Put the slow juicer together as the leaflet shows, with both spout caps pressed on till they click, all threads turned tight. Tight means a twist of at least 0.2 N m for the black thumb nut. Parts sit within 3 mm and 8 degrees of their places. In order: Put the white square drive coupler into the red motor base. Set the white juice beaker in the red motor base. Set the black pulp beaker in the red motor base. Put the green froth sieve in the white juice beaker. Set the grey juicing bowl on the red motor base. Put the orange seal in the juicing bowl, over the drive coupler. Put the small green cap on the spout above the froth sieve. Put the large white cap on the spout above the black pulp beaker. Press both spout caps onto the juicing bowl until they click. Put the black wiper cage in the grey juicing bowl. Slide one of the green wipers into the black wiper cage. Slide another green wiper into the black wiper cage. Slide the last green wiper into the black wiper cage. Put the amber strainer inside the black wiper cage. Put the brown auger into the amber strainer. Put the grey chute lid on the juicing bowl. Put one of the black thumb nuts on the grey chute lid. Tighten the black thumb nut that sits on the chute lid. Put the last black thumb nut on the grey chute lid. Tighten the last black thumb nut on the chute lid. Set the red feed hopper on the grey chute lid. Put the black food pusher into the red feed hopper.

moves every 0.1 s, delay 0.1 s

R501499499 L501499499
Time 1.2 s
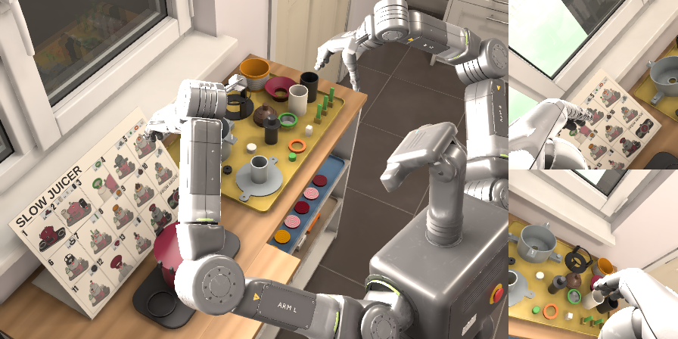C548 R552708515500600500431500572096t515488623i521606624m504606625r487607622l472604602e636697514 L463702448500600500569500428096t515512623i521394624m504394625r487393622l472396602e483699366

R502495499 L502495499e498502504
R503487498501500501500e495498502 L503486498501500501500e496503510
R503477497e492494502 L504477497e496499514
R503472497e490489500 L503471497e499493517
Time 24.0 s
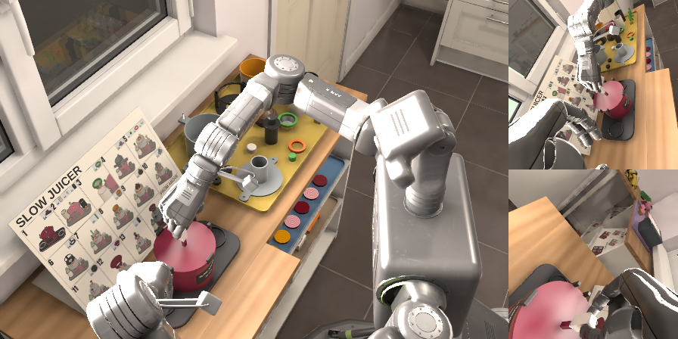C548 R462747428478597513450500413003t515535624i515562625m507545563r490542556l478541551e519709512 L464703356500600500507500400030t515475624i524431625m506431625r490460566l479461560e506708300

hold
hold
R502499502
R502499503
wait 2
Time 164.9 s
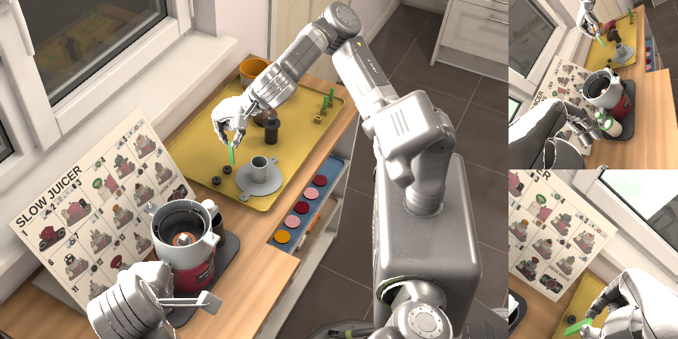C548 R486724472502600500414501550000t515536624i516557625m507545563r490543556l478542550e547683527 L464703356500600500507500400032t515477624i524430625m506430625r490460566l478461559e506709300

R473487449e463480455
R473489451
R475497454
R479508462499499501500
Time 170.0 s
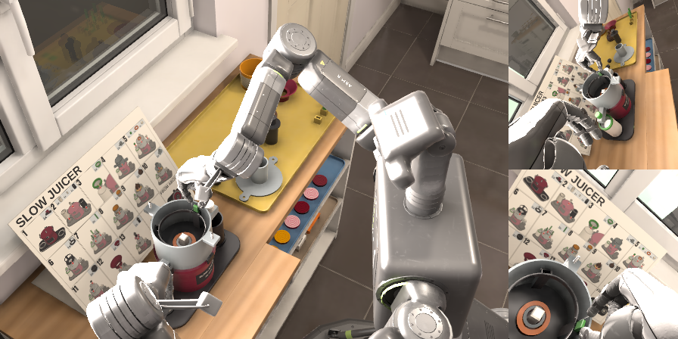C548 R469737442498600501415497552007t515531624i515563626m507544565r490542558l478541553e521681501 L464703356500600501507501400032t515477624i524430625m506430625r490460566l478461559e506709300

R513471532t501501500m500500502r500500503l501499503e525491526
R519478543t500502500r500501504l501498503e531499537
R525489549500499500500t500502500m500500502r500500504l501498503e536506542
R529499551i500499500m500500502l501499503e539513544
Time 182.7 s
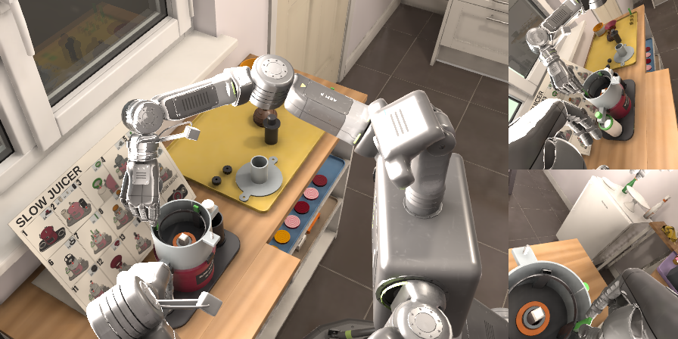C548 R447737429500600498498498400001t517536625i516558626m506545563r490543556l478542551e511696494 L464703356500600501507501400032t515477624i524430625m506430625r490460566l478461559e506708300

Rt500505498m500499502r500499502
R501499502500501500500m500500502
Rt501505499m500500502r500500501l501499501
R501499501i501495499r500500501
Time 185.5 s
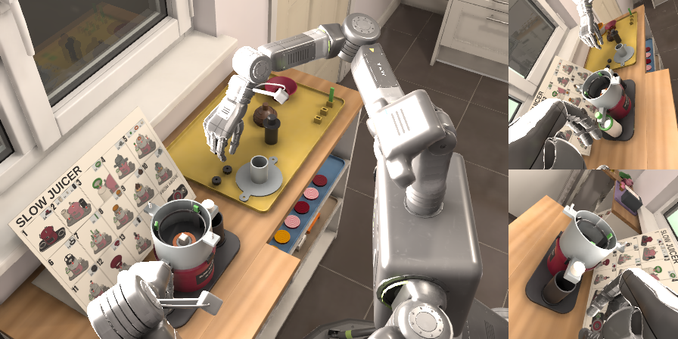C548 R487740481499600498434498425006t515531624i516563626m506544574r490540566l479539559e568700541 L464703356500600501507501400032t515477624i524430625m506430625r490460566l478461559e506709300

R536509547501519499500
R536509548500519499500
R536509548501519499500
R536509548501519499500e545545491
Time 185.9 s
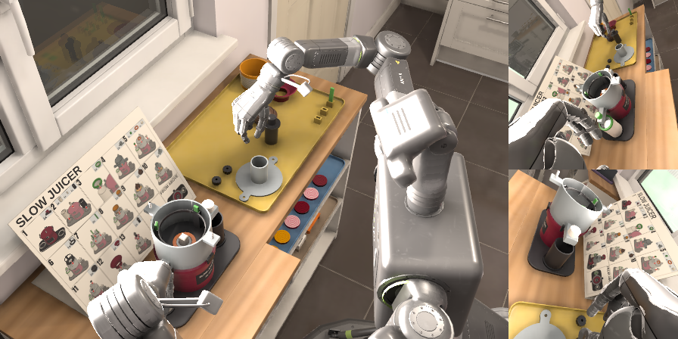C548 R502744501499600498416498445006t515531624i516563626m506544574r490540566l479539559e591716544 L464703357500600501507501400032t515477624i524430625m506430625r490460566l478461559e506708300

R536508547501519499500e539543487
R536509547501519499500e536539484
R536509548501519499500e534533482
R536509548501519499500e529527481
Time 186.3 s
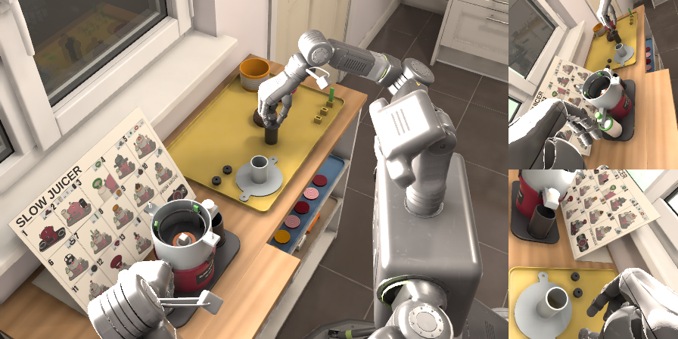C548 R516748520498600499405498470006t515531624i516563626m506544574r490540566l479539559e608734539 L464703357500600501507501400032t515477624i524430625m506430625r490460566l478461559e506709300

R536508548501519499500e526523481
R535508547501518499500e525520481
R536510547500518499500e521517482
R535509548500519499500e518512484
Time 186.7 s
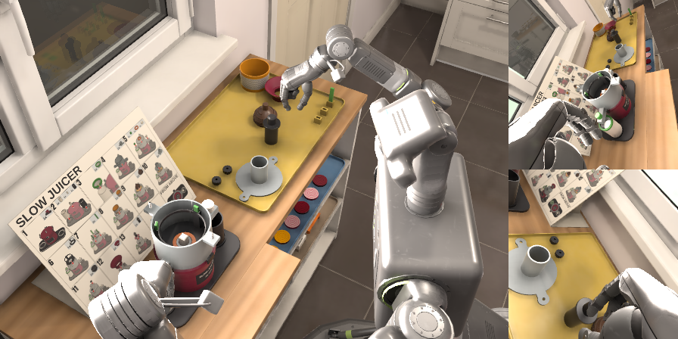C548 R531752539499600499400499496006t515531624i516563626m506544574r490540566l479539559e619745531 L464703357500600500507500400032t515477624i524430625m506430625r490460566l478461559e506709300

R535509548501519499500e517510485
R536508548501519499500e514507487
R536509547501519499500e511506489
R535509547501519499500e509503492
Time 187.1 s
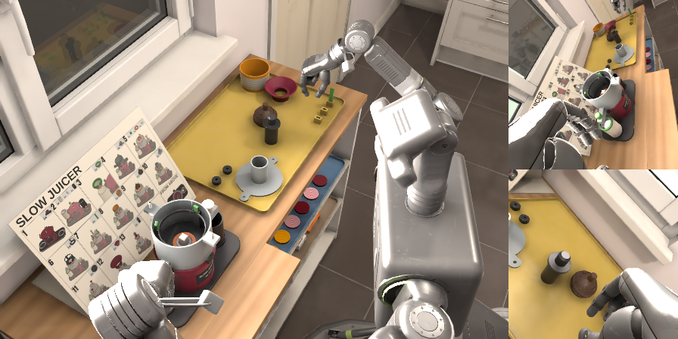C548 R545756558499600499403499523006t515531624i516563626m506544574r490540566l479539559e626750524 L464703357500600500507500400032t515477624i524430625m506430625r490460566l478461559e506708300

R531509543501517499500e507502494
R526508537501515499500e505501496
R519509528501511500500e503501497
R514509521501506500500e502501498
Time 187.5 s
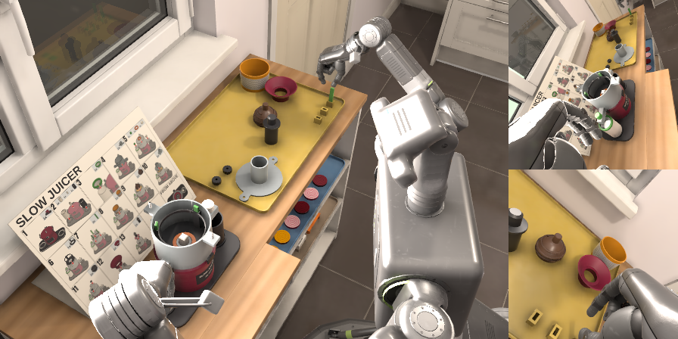C548 R558760576500600499411500546006t515531624i516563626m506544574r490540566l479539559e629751522 L464703357500600500507500400032t515477624i524430625m506430625r490460566l478461559e506708300

R509507514500503500500e500501499
R504503506
R500500501
R499499499501500499500
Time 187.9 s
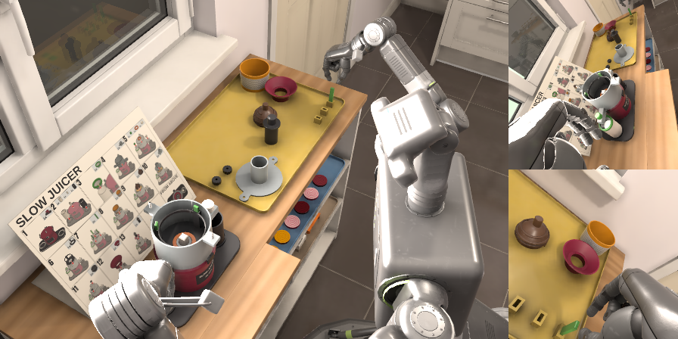C548 R563764582499600499414500551006t515531624i516563626m506544574r490540566l479539559e629751521 L464702357500600500507500400032t515477624i524430625m506430625r490460566l478461559e506708300

hold
hold
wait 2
R499499498
R498499497
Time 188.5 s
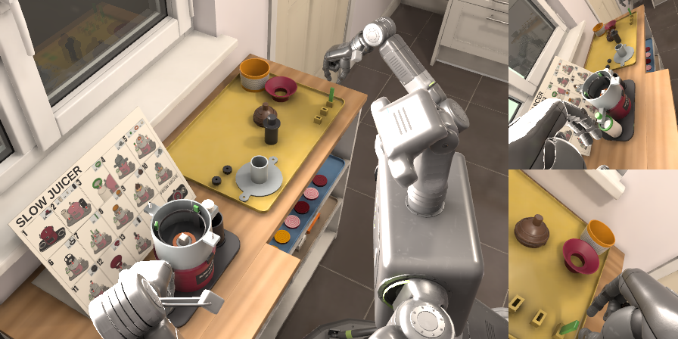C548 R563764582500600500414500551006t515531624i516563626m506544574r490540566l479539559e630751521 L464703357500600500507500400032t515477624i524430625m506430625r490460566l478461559e506708300

hold
hold
hold
R499507499t500496500i499503500
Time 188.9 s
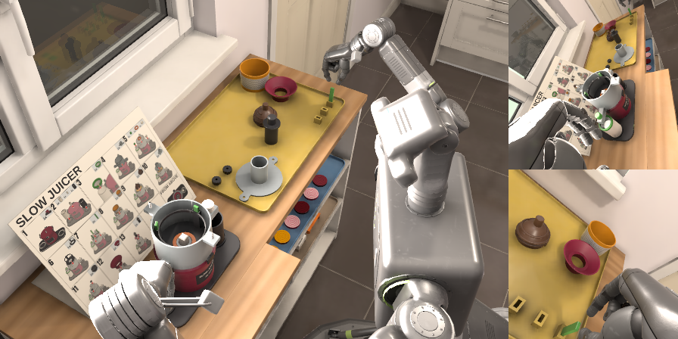C548 R562764582500600500414500551006t515531624i516563626m506544574r490540566l479539559e630751521 L464703357500600500507500400032t515477624i524430625m506430625r490460566l478461559e506708300

R498515499
R499518499500501500500t500497500
R499515499
R499509499
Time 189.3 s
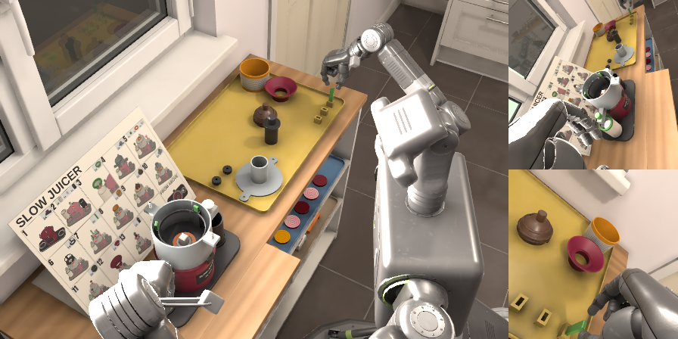C548 R562769582500600500414500551011t515528624i515565626m506544574r490540566l479539559e630753520 L464703357500600500507500400032t515477624i524430625m506430625r490460566l478461559e506708300

hold
hold
hold
Rt500506500i501494500
R500499500
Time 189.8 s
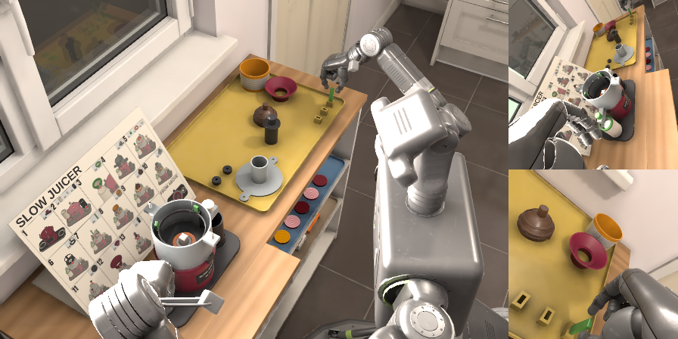C548 R562771582500600500415500552011t515528624i515565626m506544574r490540566l479539559e631754519 L464703357500600500507500400032t515477624i524430625m506430625r490460566l478461559e506708300

Ri501493500
Rt500505500i500493500
Ri500494500
Rt500502499i500496498
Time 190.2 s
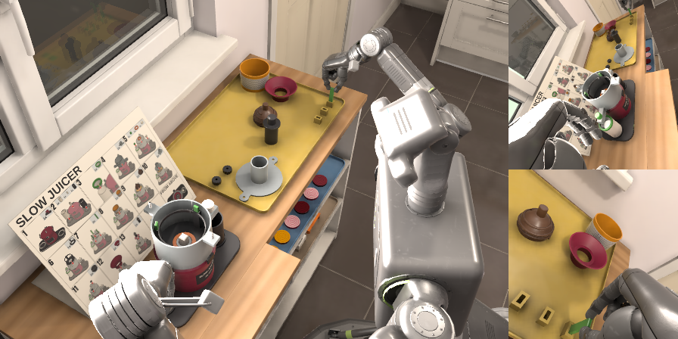C548 R562771582500600500415500552002t515534625i516558627m506544574r490540566l479539559e631753519 L464703357500600500507500400032t515477624i524430625m506430625r490460566l478461559e506708300

R500499499t501508497i502491496m500500498r500500498l500501499
Rt501514495i502487494m500500497r500500497l501500497
Rt502515495i503486495m500500497r500500497l501501497
R499497499m500500497r500500497
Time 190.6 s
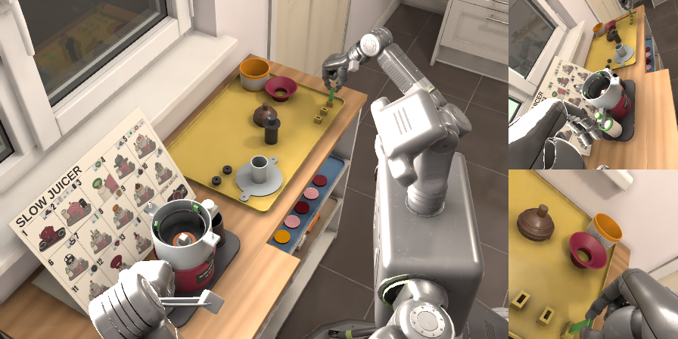C548 R562771582500600500415500552001t515534624i516556625m506544572r490540564l479539557e631753519 L464703357500600500507500400032t515477624i524430625m506430625r490460566l478461559e506708300

R499491499i502486495m500500497r500500497l501500498e497500503
R499483499m500500497r500500497l500500498e496498505
R499477497m500500497r500500497l500500498
R496472494500499500500
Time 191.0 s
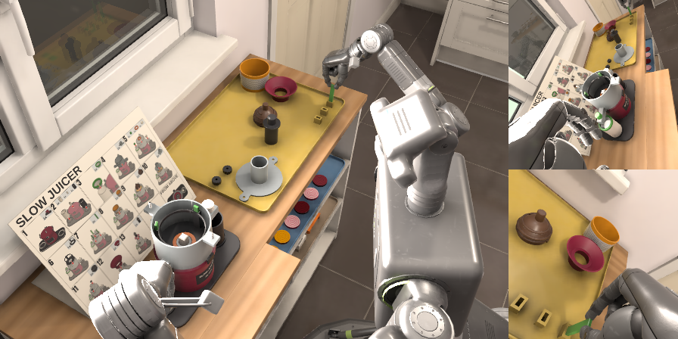C548 R562767582500600500415500552000t515535624i516556626m506544568r490540560l479540555e630753520 L464703357500600500507500400032t515477624i524430625m506430625r490460566l478461559e506709300

R489469483500498500500m500500497r500501497l500501498
R481468472500497500500
R475471462500494500500m500500497l500501498e493494508
R472476457499492500500r499501499e491495509
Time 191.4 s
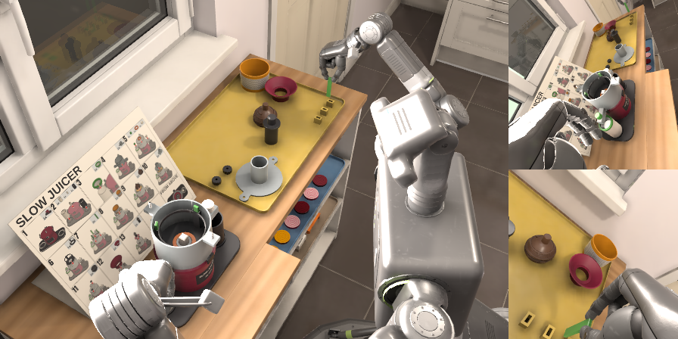C548 R557755574500600500413500549001t515535624i516556626m506544565r490541557l479541552e629749523 L464703357500600500507500400032t515477624i524430625m506430625r490460566l478461559e506708300

R471480455499491500500e491495509
R470483453500490500500e490493510
R470483452500490500500m500501499r500501499l500501499e487492512
R470484452499490500500e485489514
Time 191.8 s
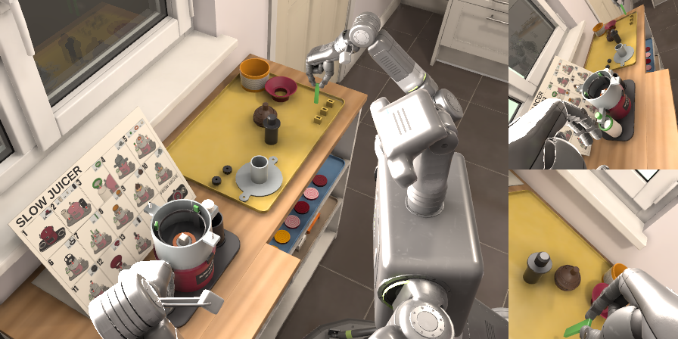C548 R545748555500600500407500537001t515535624i516556626m506544564r490542557l478541551e626747526 L464703357500600500507500400032t515477624i524430625m506430625r490460566l478461559e506708300

R470483452499490500500e483486516
R470483452499490500500e480483517
R471483452500490500500e476480518
R471483452500490500500
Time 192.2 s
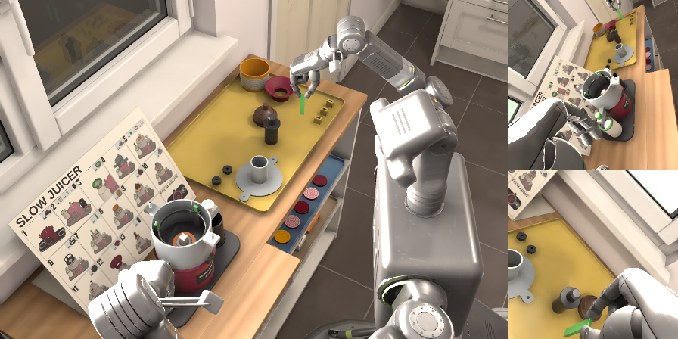C548 R533741536500600500403500524001t515535624i516556626m506545563r490542556l478542551e619741533 L464703357500600500507500400032t515477624i524430625m506430625r490460566l478461559e506709300

R470484452499490500500
R470484452499491501500
R470484452499491501500
R471483452500490500500
